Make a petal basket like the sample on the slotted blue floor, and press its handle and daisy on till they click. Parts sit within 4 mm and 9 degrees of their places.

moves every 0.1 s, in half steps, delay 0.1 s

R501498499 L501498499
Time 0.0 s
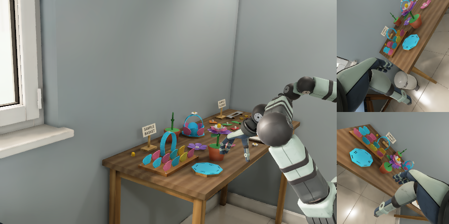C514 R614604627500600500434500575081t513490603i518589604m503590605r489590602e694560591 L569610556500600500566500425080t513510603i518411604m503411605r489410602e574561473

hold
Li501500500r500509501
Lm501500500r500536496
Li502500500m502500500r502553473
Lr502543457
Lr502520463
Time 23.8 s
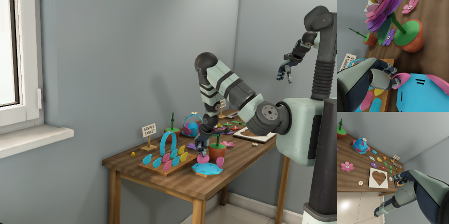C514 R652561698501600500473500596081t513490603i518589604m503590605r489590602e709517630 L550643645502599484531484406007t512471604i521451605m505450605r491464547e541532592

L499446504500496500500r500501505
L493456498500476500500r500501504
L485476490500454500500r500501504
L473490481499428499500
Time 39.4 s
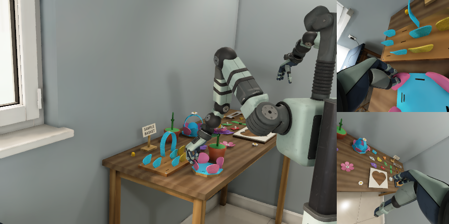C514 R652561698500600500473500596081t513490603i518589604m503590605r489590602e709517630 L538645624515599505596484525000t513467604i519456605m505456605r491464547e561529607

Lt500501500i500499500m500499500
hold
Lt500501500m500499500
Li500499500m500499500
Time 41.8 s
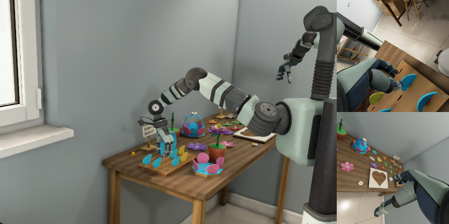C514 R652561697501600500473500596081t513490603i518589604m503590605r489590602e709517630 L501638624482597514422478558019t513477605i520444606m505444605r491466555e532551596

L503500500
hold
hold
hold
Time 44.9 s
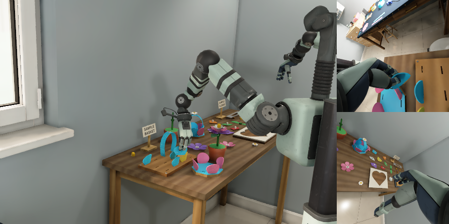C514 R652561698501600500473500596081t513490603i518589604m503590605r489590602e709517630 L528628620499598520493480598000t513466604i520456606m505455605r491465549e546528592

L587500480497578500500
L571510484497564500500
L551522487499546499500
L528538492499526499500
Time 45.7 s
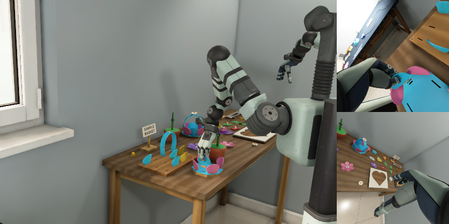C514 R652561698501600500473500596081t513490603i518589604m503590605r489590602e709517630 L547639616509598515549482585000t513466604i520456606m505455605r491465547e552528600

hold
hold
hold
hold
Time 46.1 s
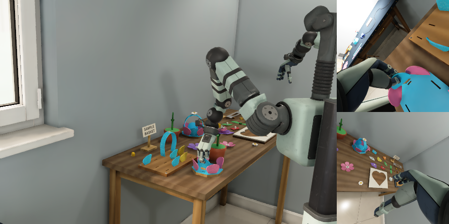C514 R652561698500600500473500596081t513490603i518589604m503590605r489590602e709517630 L547640616509598515549482585000t513466604i520456606m505455605r491465547e552529600

hold
hold
L500500497
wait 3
L501500501497494503500
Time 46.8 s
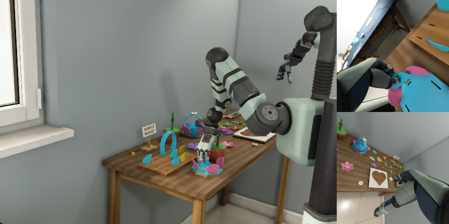C514 R652561698500600500473500596081t513490603i518589604m503590605r489590602e709517630 L547640616509598515549482585000t513466604i520456606m505455605r491465547e552529600

L501504501494490506500
L503508500496492504500
L501510499
L500512497
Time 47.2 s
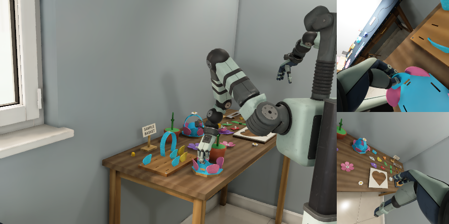C514 R652561698500600500473500596081t513490603i518589604m503590605r489590602e709517630 L547641616506599513545485588000t513466604i520456606m505455605r491465547e553530603

L500512497
L501512499
L501512499
hold
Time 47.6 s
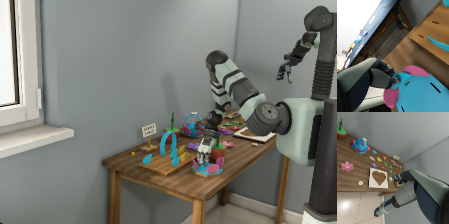C514 R652561698500600500473500596081t513490603i518589604m503590605r489590602e709517630 L547644616506599513545485588000t513466604i520456606m505455605r491465547e552533605

hold
hold
Lt502489496i499506498m499505498r500499500
L501498499t501496499i500502499m500502499r500499500
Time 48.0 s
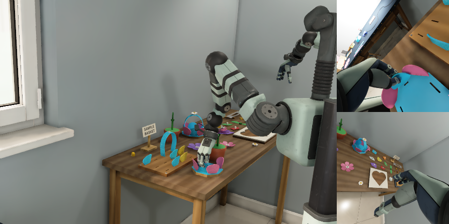C514 R652561698500600500473500596081t513490603i518589604m503590605r489590602e709517630 L547645616506599513545485588000t513466604i520456606m505455605r491464547e552533605

Lt500501500i499500500m501500500r500501500
Li499499500m500499500r500501500
L500498497
L500496497t500500499i500499500m500499500
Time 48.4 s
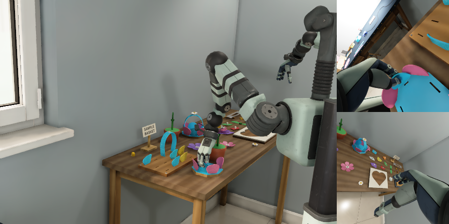C514 R652561698500600500473500596081t513490603i518589604m503590605r489590602e709517630 L547645616506599513545485588001t512469605i519455606m506454606r491465547e552533605

L500490497t500503500i500497500m500497500
L499478496t500507499i500492499m500494499r500501502
L499460493t500509500i500491499m500492500r500501504
L495450491500496500500t500506500r500501506
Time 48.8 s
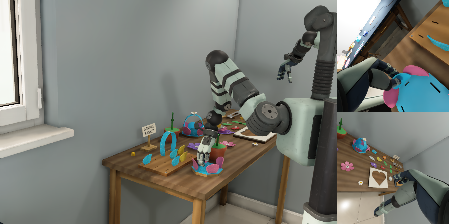C514 R652561698500600500473500596081t513490603i518589604m503590605r489590602e709517630 L547641616506599513545485588010t512473604i519450605m505450605r491465548e553530602

L479456498500484500500
L457472508501470499500r500500504
L423488521501446499500
L396496530504426499500
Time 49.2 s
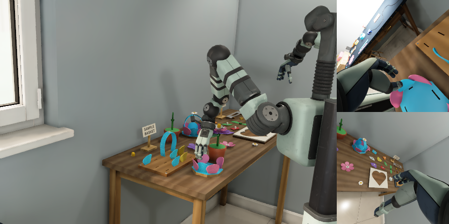C514 R652561697500600500473500596081t513490603i518589604m503590605r489590602e709517630 L543634616505599514534485593019t512477604i519445605m505445606r492466554e552527597

L382500536506414500500
L376500536506410503500
L381500534506412503500
L386500535506416503500
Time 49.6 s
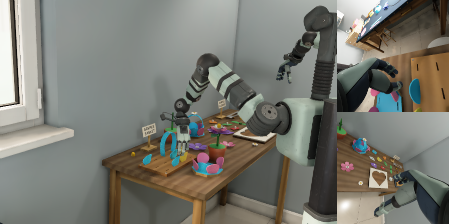C514 R652561698501600500473500596081t513490603i518589604m503590605r489590602e709517630 L515634624494598517469482593020t512477604i519445605m505445606r491466555e540541600

L396508533504424504500
L407518534506432506500e482606536
L432520524504448504500
L459514512503470503500
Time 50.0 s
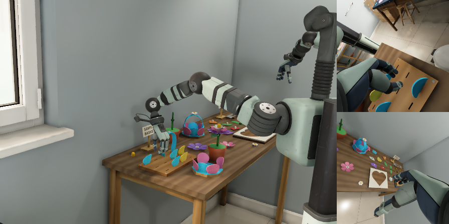C514 R652561698501600500473500596081t513490603i518589604m503590605r489590602e709517630 L494637631484598514426479564020t512477604i519445605m505445606r491466555e536561607

L483506505503486503500
hold
L503498500
hold
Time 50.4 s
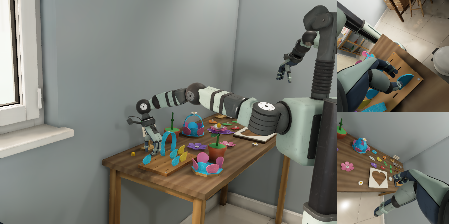C514 R652561697501600500473500596081t513490603i518589604m503590605r489590602e709517629 L490639632481597513420477556020t512477604i519445605m505445606r491466555e535566607

hold
hold
hold
L506496497
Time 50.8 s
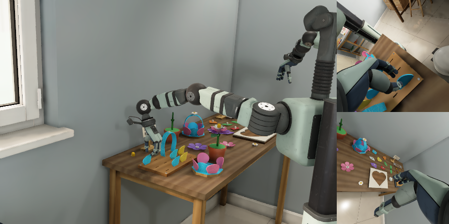C514 R652561698501600500473500596081t513490603i518589604m503590605r489590602e709517630 L490639632481597513420477556020t512477604i519445605m505445606r491466555e535566607

hold
hold
hold
L503500497t500498500i500501500m500503500
L503506497499500499500t500495500i500504500m500506500
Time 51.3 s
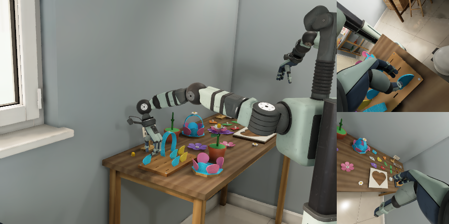C514 R652561698501600500473500596081t513490603i518589604m503590605r489590602e709517630 L490639632481597513420477556020t512477604i519445605m505445606r491466555e535565607

L500516500t500495500
L499524501t500495500i500504500m500506499
L499524501t500496500i500504500m500506499
L500516500t500496500i500504500m500505500
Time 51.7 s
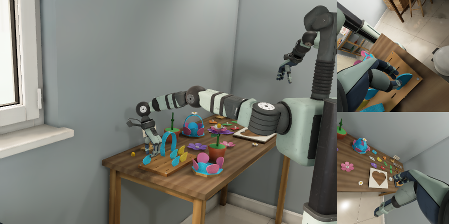C514 R652561698501600500473500596081t513490603i518589604m503590605r489590602e709517630 L489643633482598513420478556008t513472604i520449605m506452605r491466555e535571607

L501508499t500496500i500505500m500505500
L503500497t500495500i500505500
L503486497t500501500i500505500m499500500
L503472497t500498499i500502500m500502499
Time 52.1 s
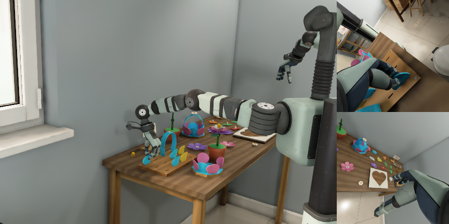C514 R652561698501600500473500596081t513490603i518589604m503590605r489590602e709517630 L489645633482598513420478556001t513469605i520454605m506456606r491466555e535572607

L504446499t501492498i500502499m499505498
L506424497500502500500t501486495i499503498m499507497r500500497
L514428497500518500500t501484494i499505497m499507496
L526450498500536500500
